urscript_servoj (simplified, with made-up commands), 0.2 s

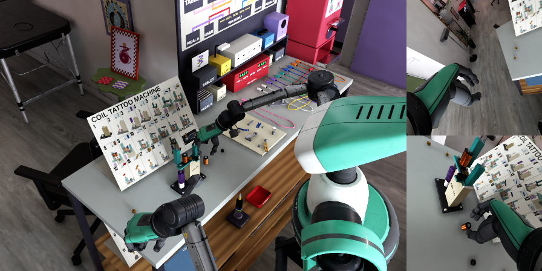R joints 34 94 -39 122 75 -42 20, 454 -336 957, 3 1 -100, 96 27 4, 31, tips 15 24 124, 24 69 125, 6 70 125, -10 40 66, -21 39 60. L joints 84 63 -41 113 78 -98 32, 470 254 1197, 0 0 -100, -98 18 0, 21, tips 15 -29 124, 24 -65 125, 6 -65 126, -10 -40 66, -21 -40 59. Torso joints 277. Base. Camera 243 708 1950, 16 -75 -65, -98 -21 0
right: servoj([0.5897, 1.6421, -0.6771, 2.1211, 1.3097, -0.7315, 0.3563])
right: rq_move(173)
right: set_thumb([0.015, 0.024, 0.124])
right: set_index([0.024, 0.069, 0.125])
right: set_middle([0.006, 0.070, 0.125])
right: set_ring([-0.010, 0.040, 0.066])
right: set_little([-0.021, 0.039, 0.060])
left: servoj([1.4609, 1.0927, -0.7162, 1.9707, 1.3583, -1.7046, 0.5626])
left: rq_move(198)
left: set_thumb([0.015, -0.029, 0.124])
left: set_index([0.024, -0.065, 0.125])
left: set_middle([0.006, -0.065, 0.126])
left: set_ring([-0.010, -0.040, 0.066])
left: set_little([-0.021, -0.040, 0.059])
set_torso([0.277])
set_base([0.000, 0.000, 0.0000])

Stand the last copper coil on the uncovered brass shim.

right: servoj([0.5871, 1.6398, -0.6798, 2.1196, 1.3029, -0.7272, 0.3586])
right: rq_move(174)
right: set_index([0.024, 0.070, 0.126])
right: set_middle([0.006, 0.069, 0.125])
right: set_ring([-0.010, 0.040, 0.067])
